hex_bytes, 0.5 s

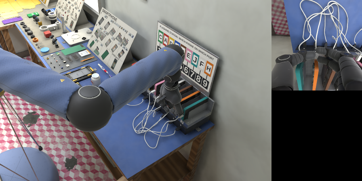R 180 883 867, 10 98 17, -59 -8 80, 1, tips 0 -15 159, 15 6 161, -15 12 161. Base. Camera 1001, 1 66 75, 100 -1 0

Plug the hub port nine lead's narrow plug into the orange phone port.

7E78038227F57DA7FFFFF800800800800800800800800800800800800
